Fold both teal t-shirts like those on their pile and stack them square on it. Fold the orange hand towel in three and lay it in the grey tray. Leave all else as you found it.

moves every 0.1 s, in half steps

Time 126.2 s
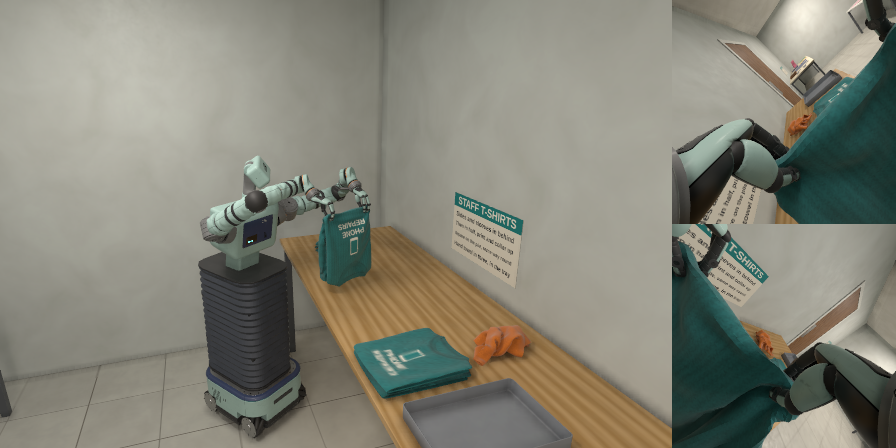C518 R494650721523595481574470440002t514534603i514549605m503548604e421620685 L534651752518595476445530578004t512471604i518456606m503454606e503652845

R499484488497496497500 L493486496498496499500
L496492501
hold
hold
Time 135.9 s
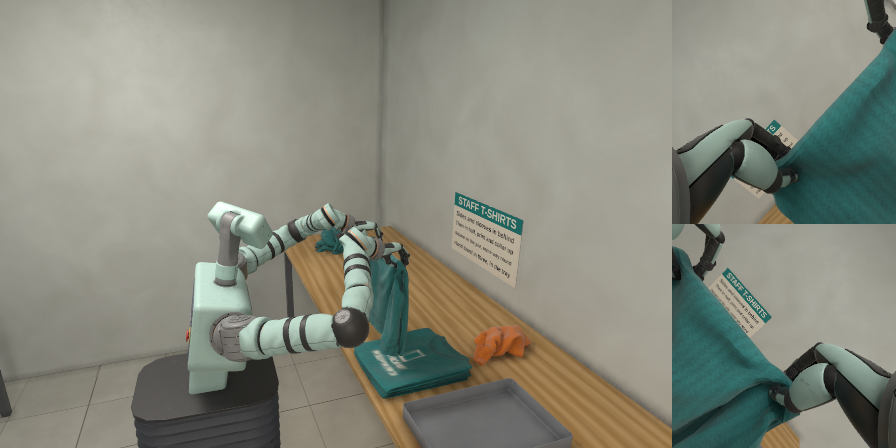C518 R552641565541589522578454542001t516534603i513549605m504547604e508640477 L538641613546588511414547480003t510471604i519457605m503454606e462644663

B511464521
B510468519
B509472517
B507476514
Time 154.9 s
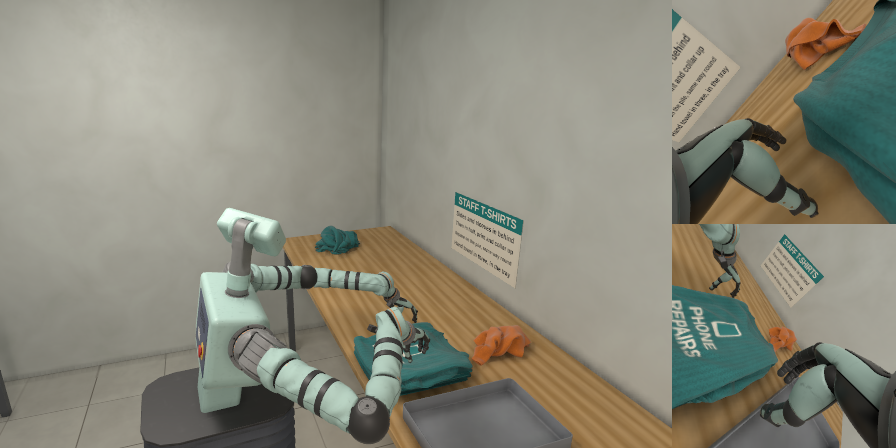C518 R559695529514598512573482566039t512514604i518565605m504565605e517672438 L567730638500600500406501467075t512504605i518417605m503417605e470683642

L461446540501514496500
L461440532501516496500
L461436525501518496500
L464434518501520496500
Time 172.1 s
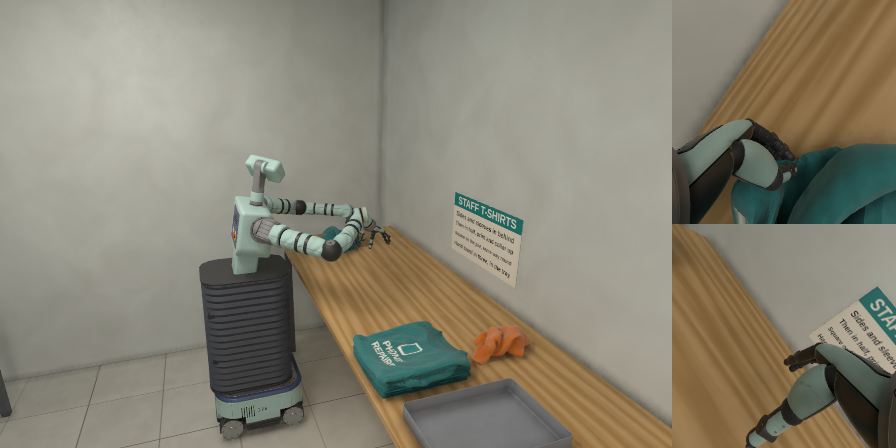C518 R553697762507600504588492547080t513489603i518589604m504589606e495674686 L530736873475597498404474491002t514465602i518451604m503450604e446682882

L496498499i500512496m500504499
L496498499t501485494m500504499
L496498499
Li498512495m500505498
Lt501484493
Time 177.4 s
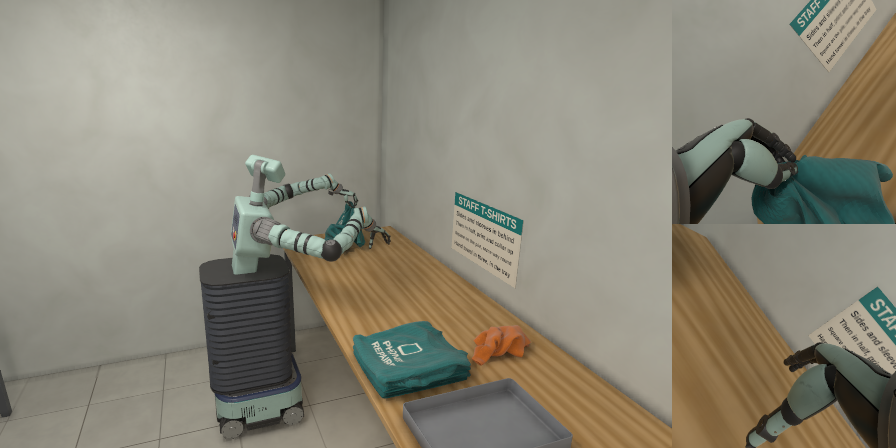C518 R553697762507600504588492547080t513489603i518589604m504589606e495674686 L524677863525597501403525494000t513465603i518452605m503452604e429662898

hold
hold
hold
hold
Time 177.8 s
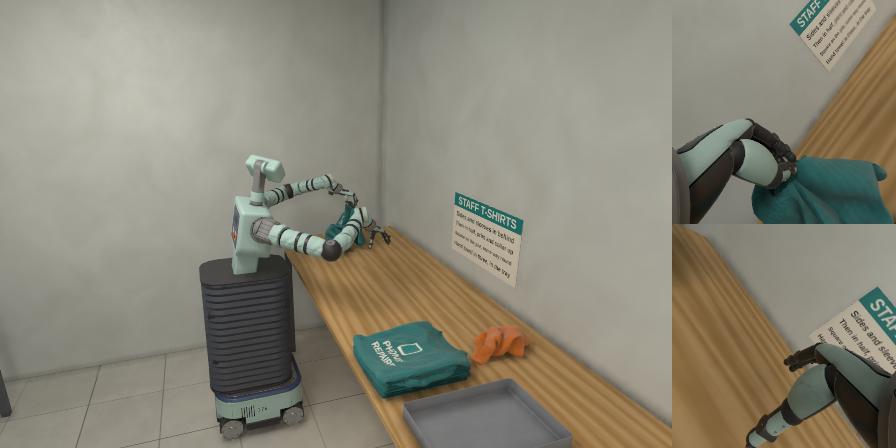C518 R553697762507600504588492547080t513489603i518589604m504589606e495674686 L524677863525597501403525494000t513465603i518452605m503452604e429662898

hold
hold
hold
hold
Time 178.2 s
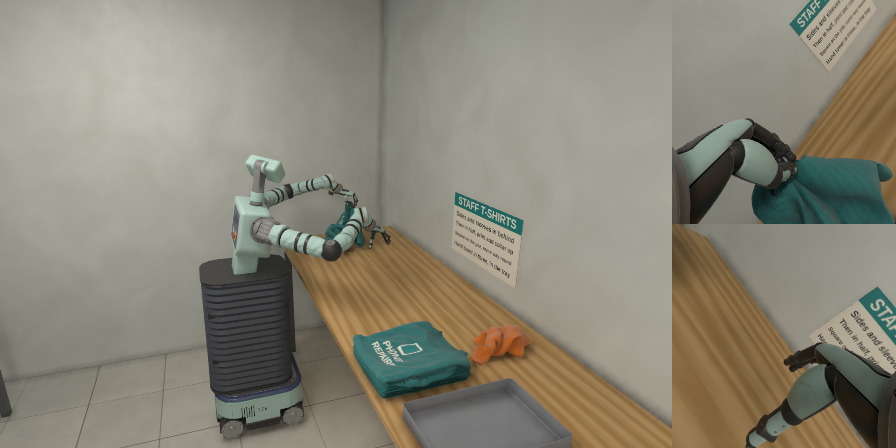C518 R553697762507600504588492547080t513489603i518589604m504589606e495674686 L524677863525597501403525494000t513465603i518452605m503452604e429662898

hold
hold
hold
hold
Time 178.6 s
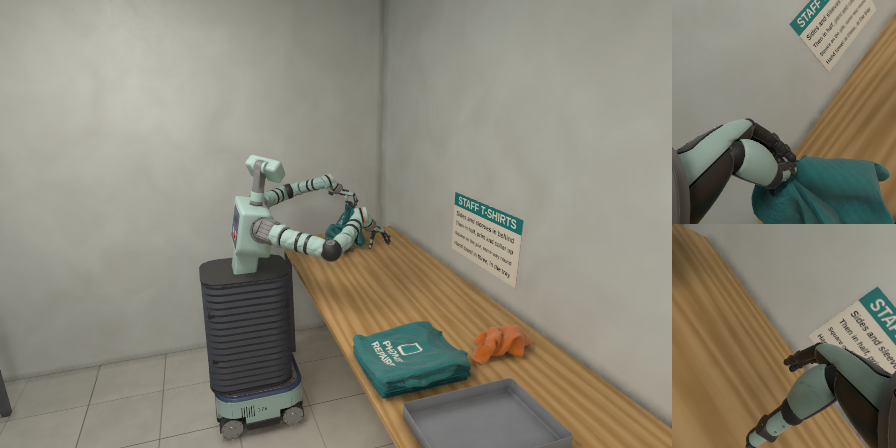C518 R553697762507600504588492547080t513489603i518589604m504589606e495674686 L524677863525597501403525494000t513465603i518452605m503452604e429662898

hold
hold
hold
R498492499 L498492499
R498484499e499488504 L496482499e501490496
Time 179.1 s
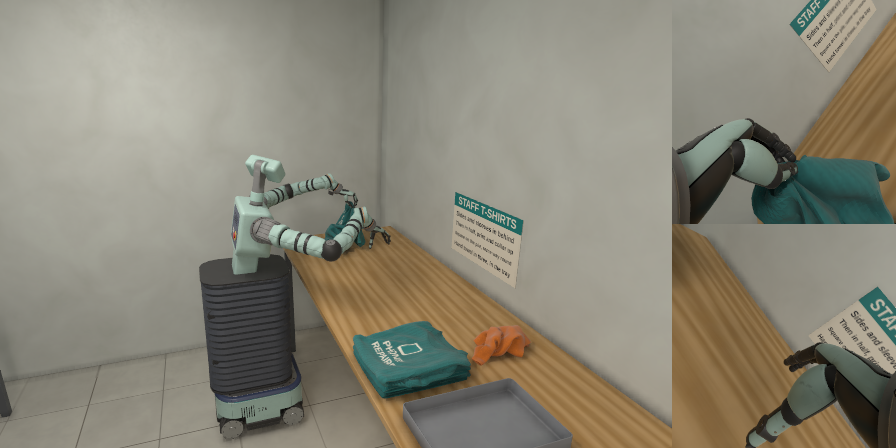C518 R553697762507600504588492547080t513489603i518589604m504589606e495674686 L524677863525597501403525494000t513465603i518452605m503452604e429662898

R496472499e495474505 L496472499501500498500e498478494
R494462500e491464507 L495462497e497470490
R495456497e490460507 L495456497e499464488
R498450499501500498500e490454509 L496448499e499456488
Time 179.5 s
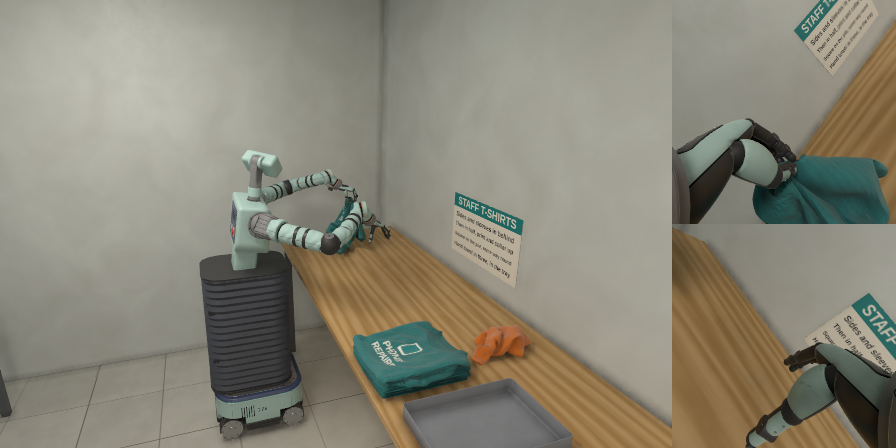C518 R553689762507600504588492547080t513489603i518589604m504589606e493666686 L524669863526596502404526494000t513465603i518452605m503452604e428655896

R498446501e492450508 L498444499e501454487
R498448499e494452510 L500448500e501458487
R498458499e492462510 L498458499e499464490
R500458500e492460510 L498458499e499462490
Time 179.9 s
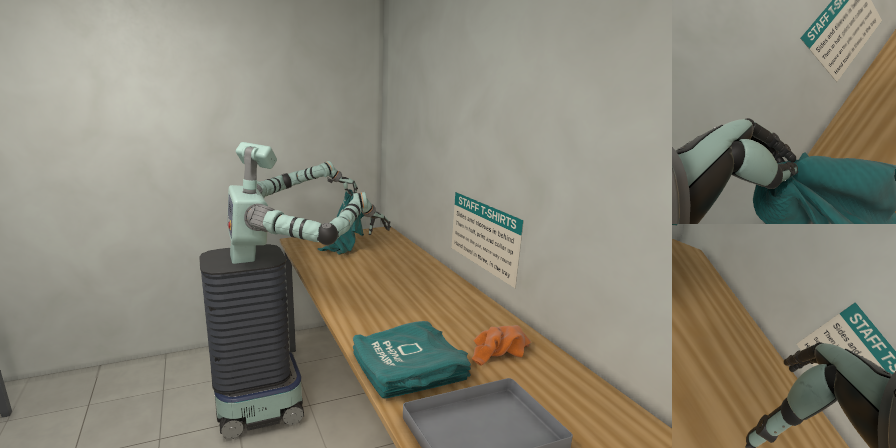C518 R553678762508600504588491547080t513489603i518589604m504589606e491655687 L524658863526597502404526494000t513465603i518452605m503452604e427645894

R498458501e492458510 L498458501e499462490
R496460499e492460510 L498458499e499462490
R496458499e494460510 L498456499e499460490
R498460499e494462510 L498460501e499464490
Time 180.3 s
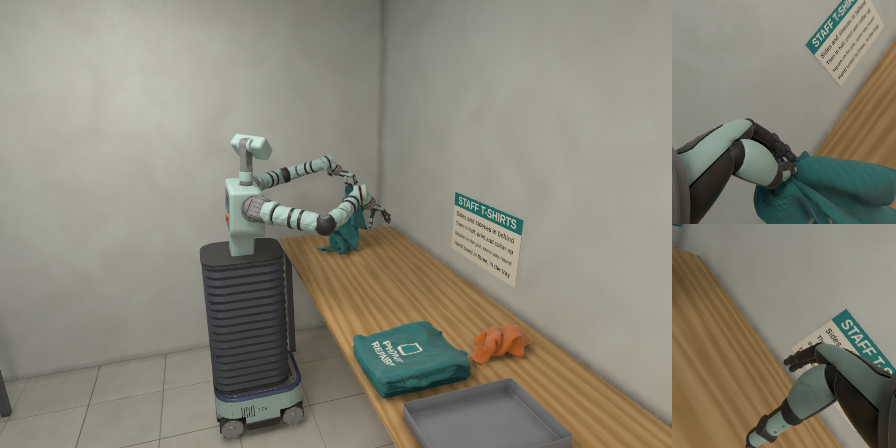C518 R553669762508600504588491547080t513489603i518589604m504589606e489646688 L524649863526596502404526494000t513465603i518452605m503452604e426635892

R499456498e494458510 L498456499e501462489
R500452500500500500500e494454510 L498452499e501458489
R498456499e494456510 L498454501e499458490
R498458499e496458509 L498458499e502460491
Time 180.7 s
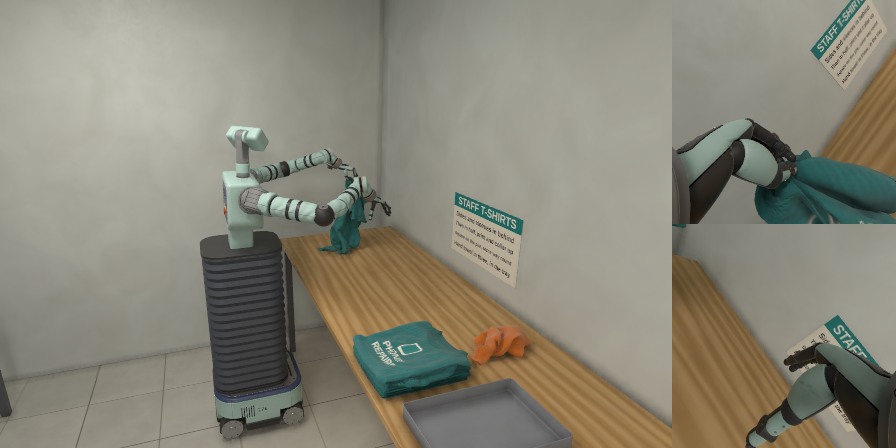C518 R553660762508600504588491547080t513489603i518589604m504589606e488636689 L524640863526597502404526494000t513465603i518452605m503452604e425626890

R498458499e496462509 L498458499e502462491
R498458499e496462509 L498458499e502462491
R498456501e496458509 L499456498e502460491
R498456499e498456509 L498456501e502458491
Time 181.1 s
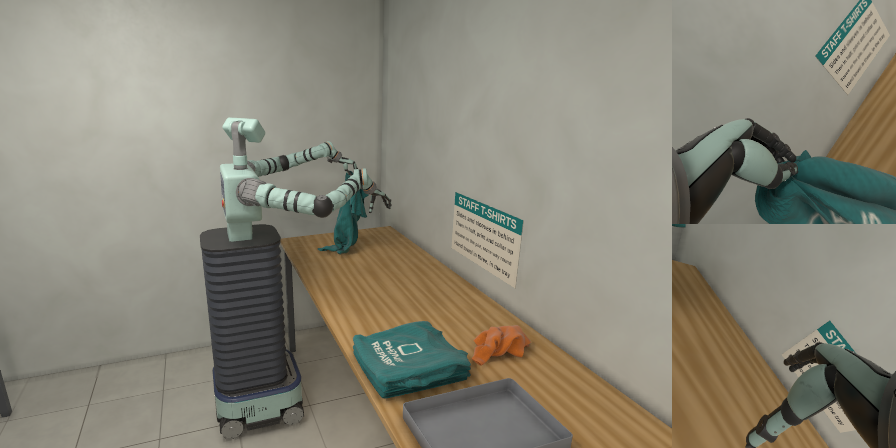C518 R553652762508600504588491547080t513489603i518589604m504589606e486626690 L524632863526597502404526494000t513465603i518452605m503452604e425617889

R498456499e498458509 L498456501e502460493
R498458499500500500500e498460509 L498458499e504462493
R498464499e498462509 L498462499e502464493
R498470501e498466507 L498468499e503468495
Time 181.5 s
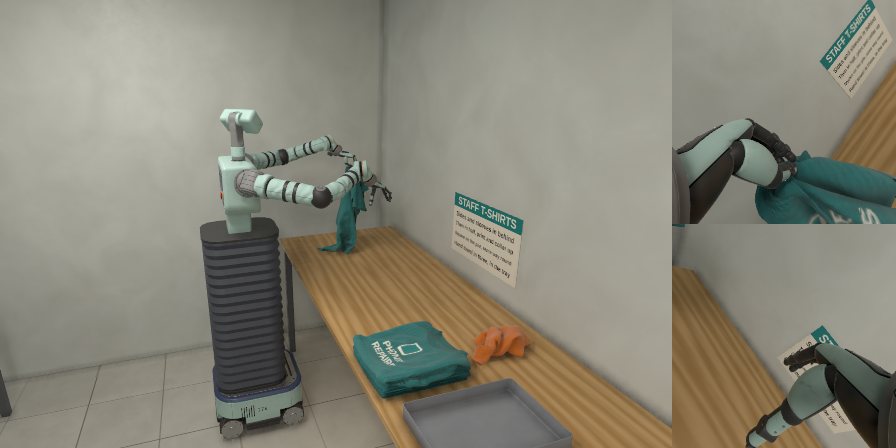C518 R553642762508600504588491547080t513489603i518589604m504589606e485617691 L524622863526597502404526494000t513465603i518452605m503452604e425608888

R498480501e500478506 L498478499e503480495
R498490499e502492506 L498488499e505494495
Re501502504
R498494499500500500500
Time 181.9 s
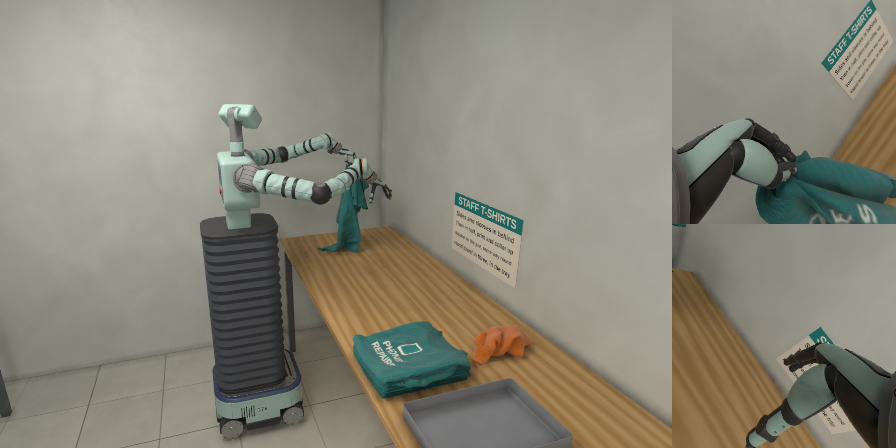C518 R553640762508600504588491547080t513489603i518589604m504589606e485614691 L524620863526597502404526494000t513465603i518452605m503452604e424606887

hold
hold
hold
L496494499501500502500
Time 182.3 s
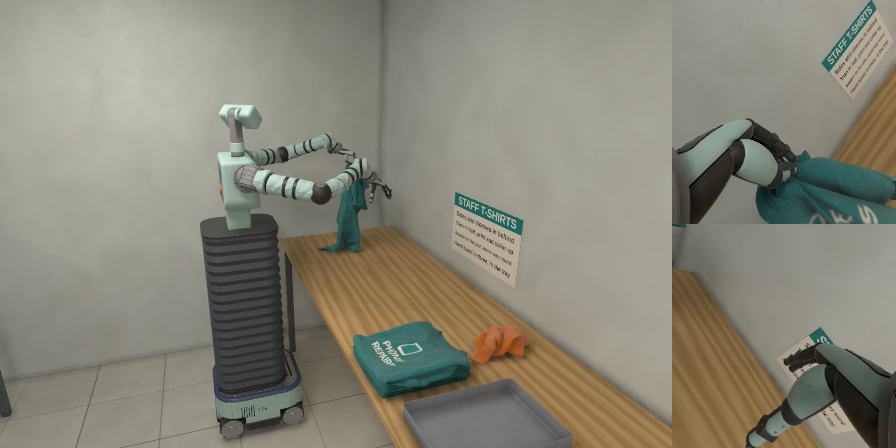C518 R553640762507600504588492547080t513489603i518589604m504589606e485614691 L525620863526597502404526494000t513465603i518452605m503452604e424606888

hold
L498494499500500500500
hold
R495494495500498500500 L496486499499500498500
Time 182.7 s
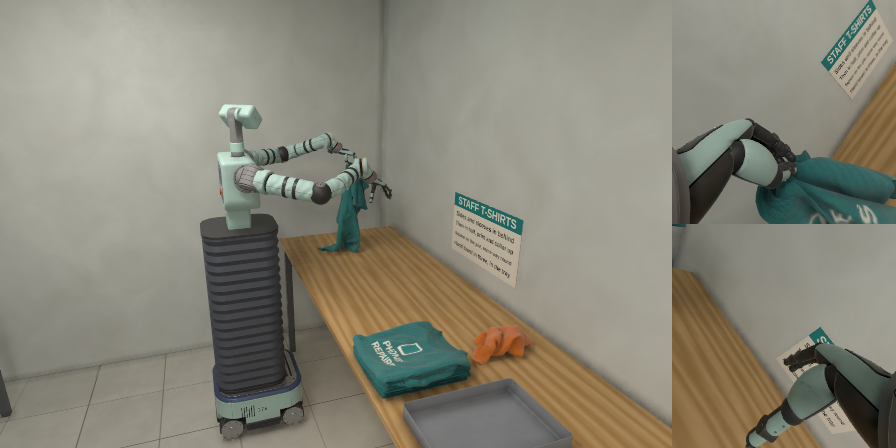C518 R553640762507600504588492547080t513489603i518589604m504589606e485614691 L525620863525597502403525494000t513465603i518452605m503452604e425606887

R487488489499494498500 L493472498501502496500
R478480481501490496500 L488452493500504492500
R469474471505486495500 L483432490501504487500
R466470466505482495500 L482420486500504485500
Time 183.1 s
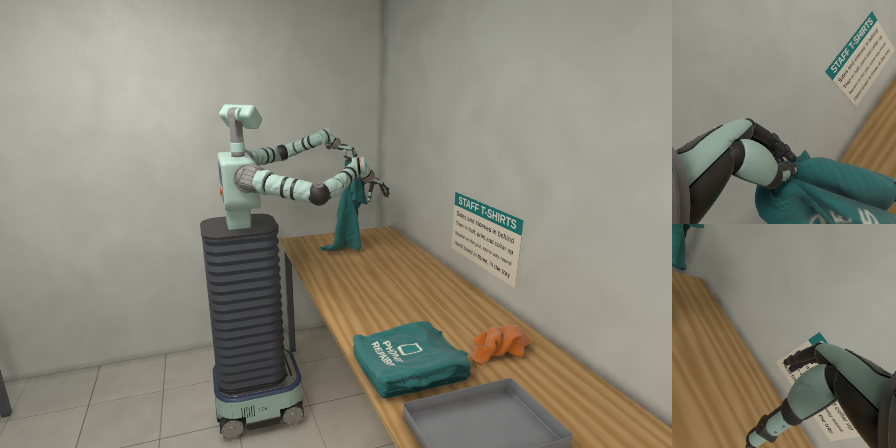C518 R550637758510599506584488553080t513489603i518589604m504589606e483614685 L523611863531595501405531496000t513465603i518452605m503452604e423603889

R465470464505480495500 L483420482500504485500
R466470466505480495500 L484420481500504485500
R466470468505480496500 L486422481500504485500t502483492
R467468470505480496500 L488422478500506484500
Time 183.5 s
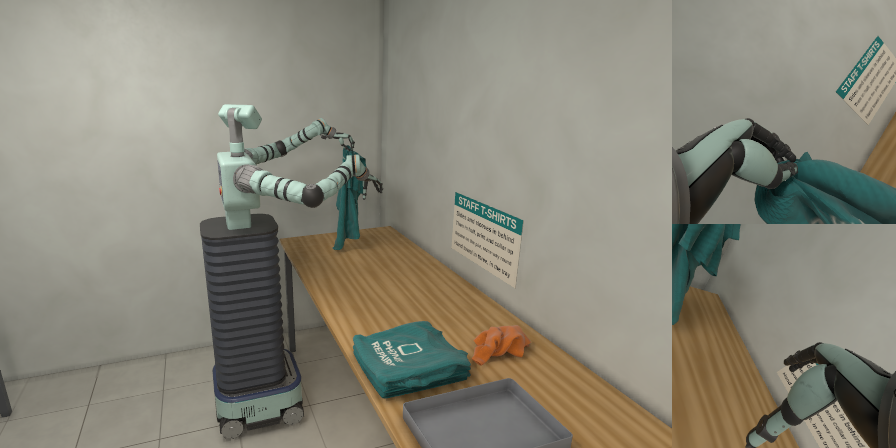C518 R542631751513599511574483565080t513489603i518589604m504589606e477612674 L520594858542591500409542499000t513465603i518452605m503452604e422597889

R467468472507480494500 L487422477500506484500
R467468472507480494500 L487422475500504484500m501505498
R467466472507480496500 L484424473499504482500
R465464472507480496500 L485426469499506482500
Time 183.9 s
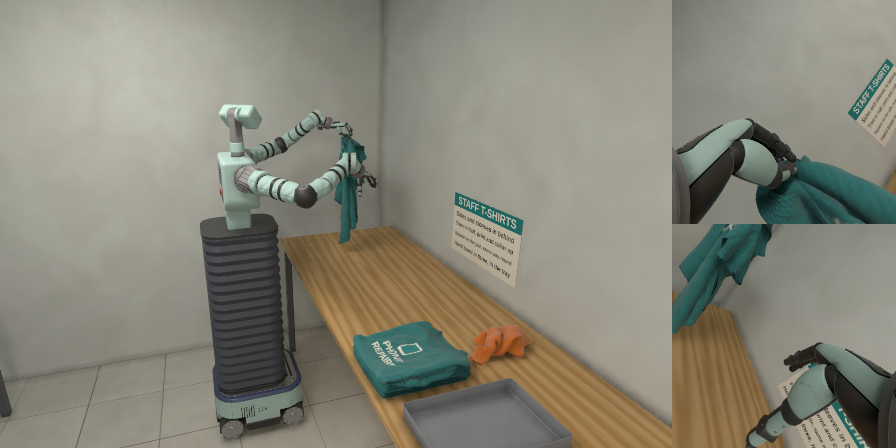C518 R536624745516597518563476574080t513489603i518589604m504589606e471611665 L519577853553585498415553502000t513465603i518453605m503452604e423592888

R466466474507480496500 L487426468500506484500
R468466476507480496500 L488428466499504482500
R471466477507482496500 L489432461499504482500
R469466479507482496500 L490434457499504482500
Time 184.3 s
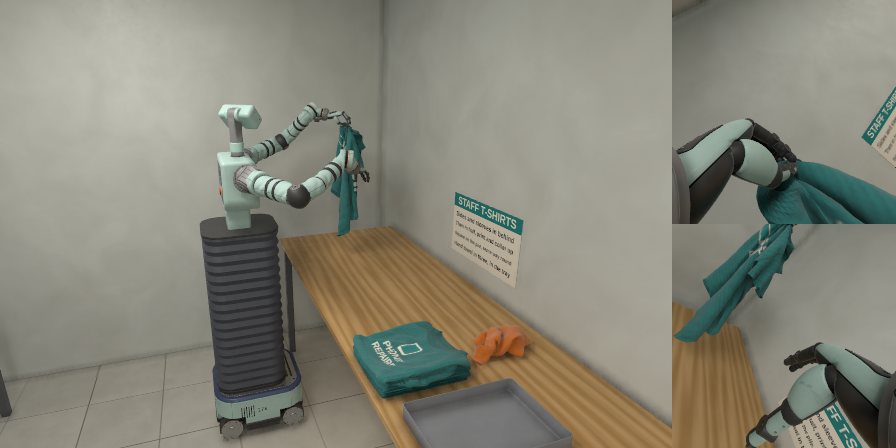C518 R529617739516595525550470581080t513489603i518589604m504589606e465609659 L517561845564577495423564505000t513465603i518453605m503452604e425587885

R470468481508482498500 L491436453499504482500
R472468481508482498500 L492438448497504482500
R472468483508482498500 L494440448497504482500
R473468485510484497500 L495442445499506482500
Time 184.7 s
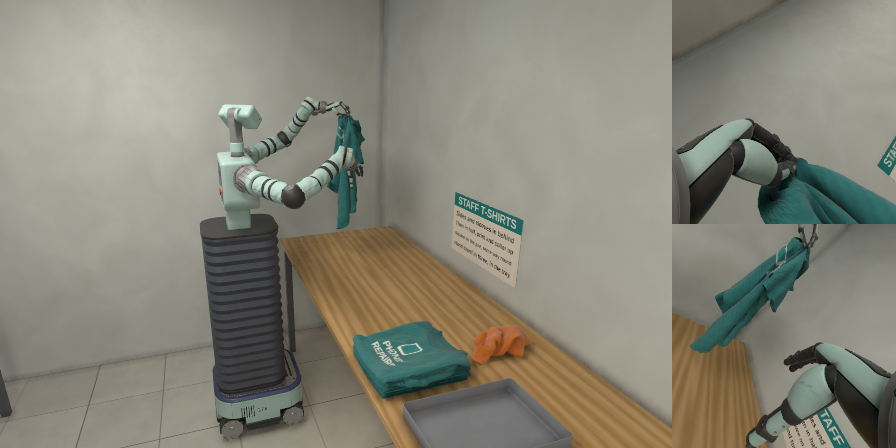C518 R523610735515593533538464585080t513489603i518589604m504589606e461608655 L517548833573567493433574506000t513462602i518457604m503452604e430583880

R475468486510484497500 L495444445500506484500
R478472487506486498500 L495452452498504486500
R481478493504490499500 L496466464497502488500
R487484497504494499500 L496478478498500492500
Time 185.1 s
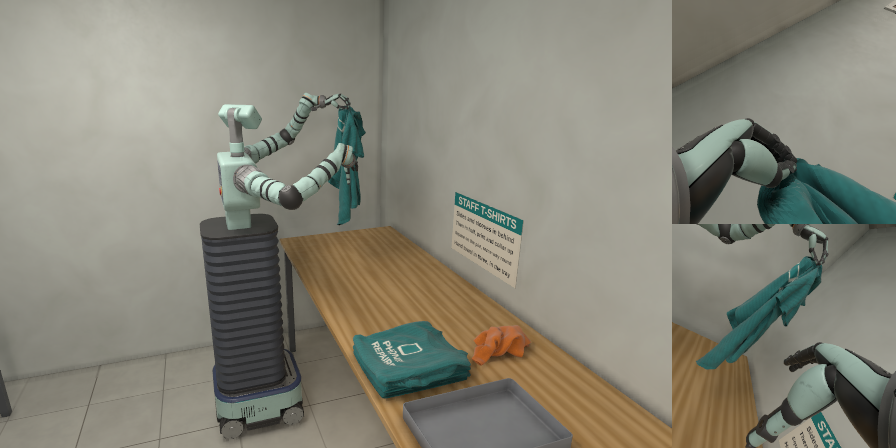C518 R519605732513591540529458586080t513489603i518589604m504589606e459608654 L517538822580559489441580508000t513462602i518457604m503452604e434579874

hold
hold
L495496504499502498500
L495496504
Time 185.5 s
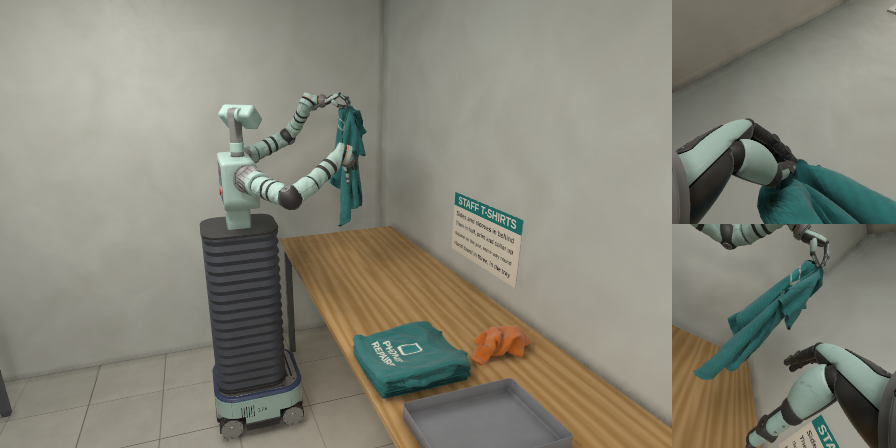C518 R518604732512591541528458586080t513489603i518589604m504589606e459608654 L517537821581558489442581507000t513462602i518457604m503452604e435579873

hold
hold
hold
hold
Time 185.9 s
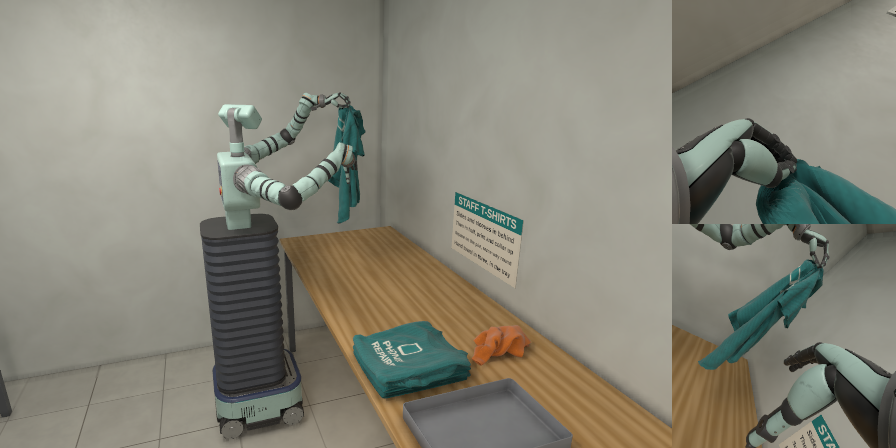C518 R518604732512591541528458586080t513489603i518589604m504589606e459608654 L517537821581558489443582508000t513462602i518457604m503452604e435579874

R495498504 L495498504
hold
hold
L494496502
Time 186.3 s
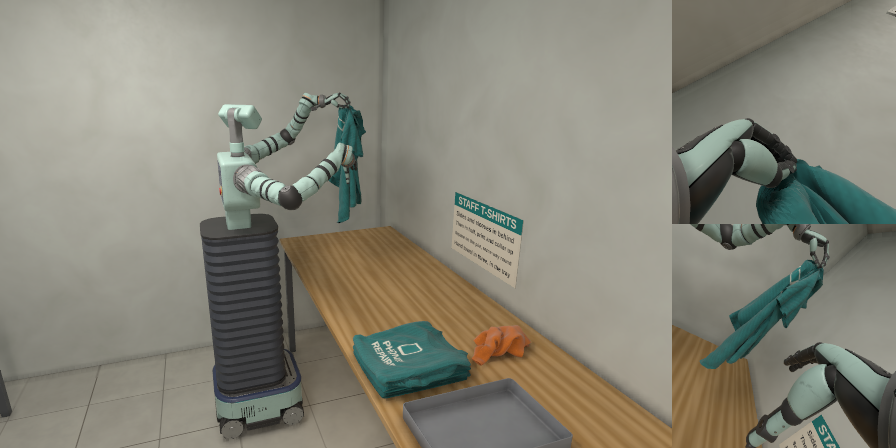C518 R518604733512591540528458586080t513489603i518589604m504589606e459608654 L517537822581558489443582508000t513462602i518457604m503452604e434579874

hold
hold
hold
hold
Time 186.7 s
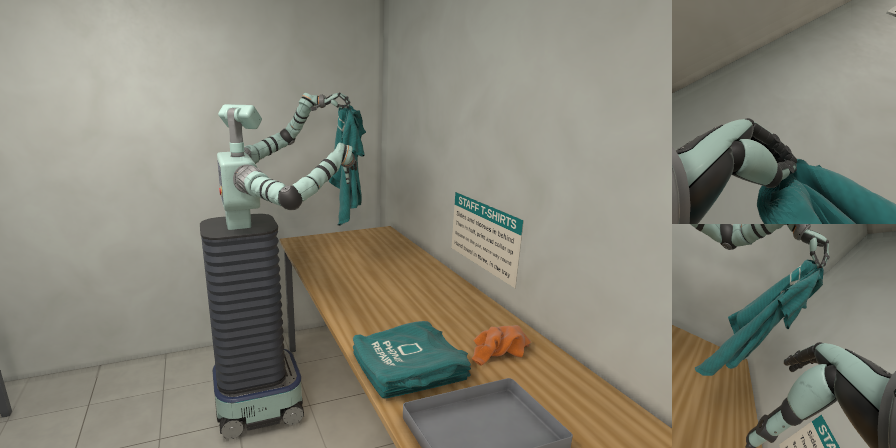C518 R518604733512591540528458586080t513489603i518589604m504589606e459608654 L517537821581558489443582508000t513462602i518457604m503452604e434579874

hold
hold
hold
hold
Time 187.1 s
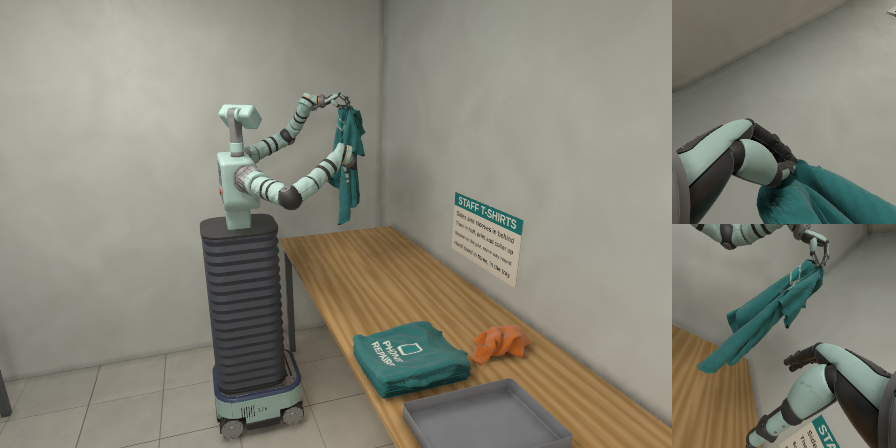C518 R518604733512591540528458586080t513489603i518589604m504589606e459608654 L517537821581558489443582508000t513462602i518457604m503452604e434579874

hold
hold
hold
hold
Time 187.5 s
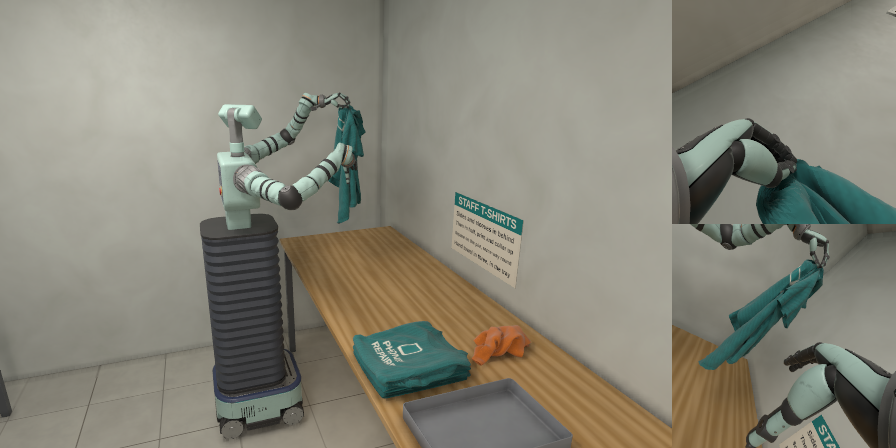C518 R518604733512591540528458586080t513489603i518589604m504589606e459608654 L517537821581558489443582508000t513462602i518457604m503452604e434579874

hold
hold
hold
hold
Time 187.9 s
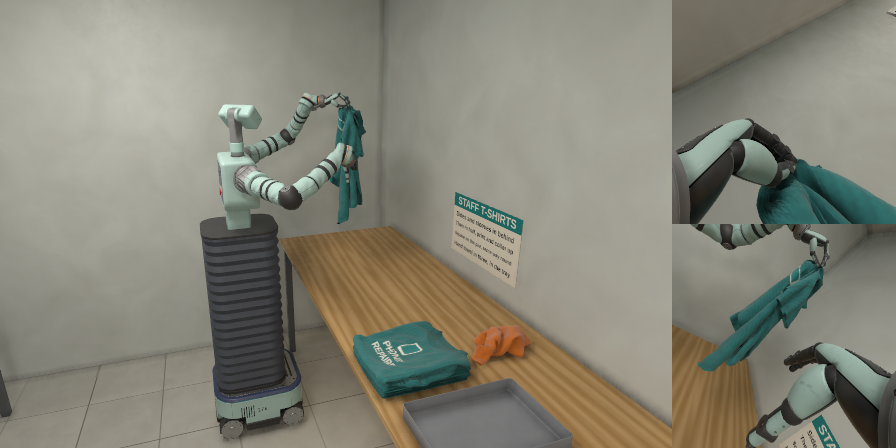C518 R518604733512591540528458586080t513489603i518589604m504589606e459608654 L517537821581558489443582508000t513462602i518457604m503452604e434579874

hold
hold
hold
hold
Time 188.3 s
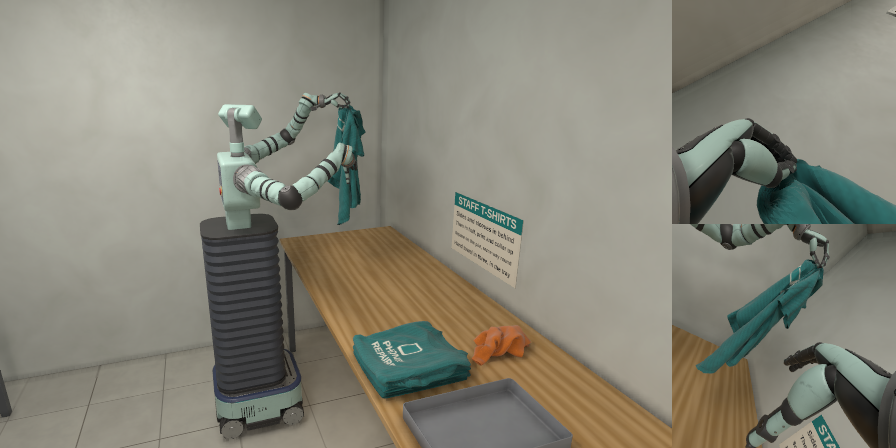C518 R518604733512591540528458586080t513489603i518589604m504589606e459608654 L517537821581558489443582508000t513462602i518457604m503452604e434579874

hold
hold
hold
hold
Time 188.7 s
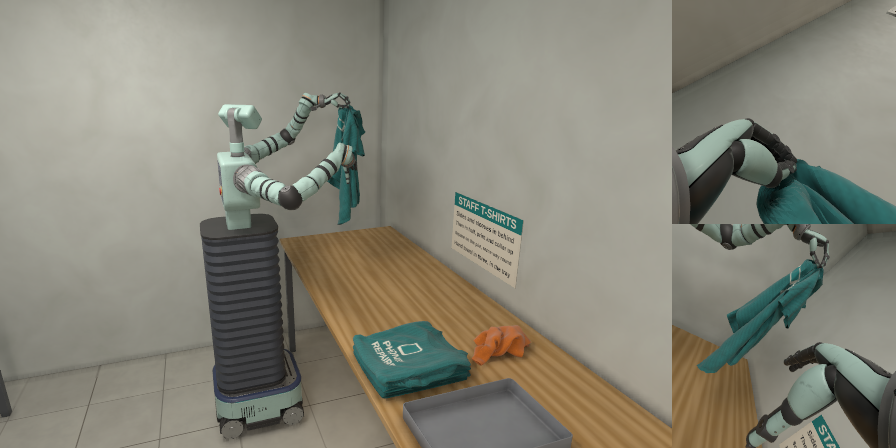C518 R518604733512591540528458586080t513489603i518589604m504589606e459608654 L517537821581558489443582508000t513462602i518457604m503452604e434579874

hold
hold
hold
hold
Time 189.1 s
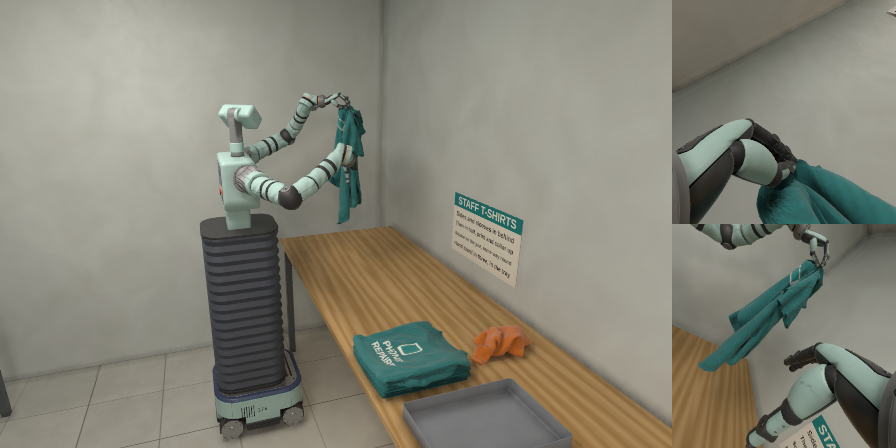C518 R518604733512591540528458586080t513489603i518589604m504589606e459608654 L517537821581558489443582508000t513462602i518457604m503452604e434579874

hold
hold
hold
hold
